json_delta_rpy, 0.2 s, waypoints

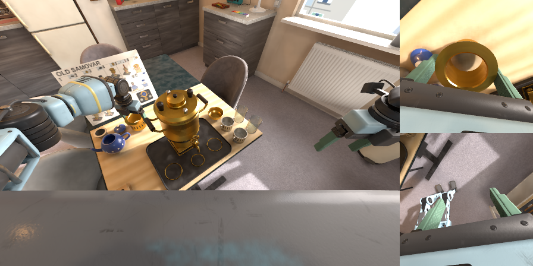R 331 -383 1052, 0 -1 -100, 0 -100 1, 88. L 623 344 835, 1 1 -100, -15 -99 -1, 101. Base. Head 0 54. Camera 147 0 1376, 58 0 -81, 0 -100 0

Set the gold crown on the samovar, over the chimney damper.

{"right": {"position": {"x": -0.6, "y": -0.2, "z": 0.8}, "rotation": {"roll": 0.0, "pitch": -0.1, "yaw": 0.0}}, "left": {"position": {"x": -2.2, "y": -10.4, "z": 44.7}, "rotation": {"roll": -0.1, "pitch": 0.1, "yaw": 0.1}, "grip": 0.83}}
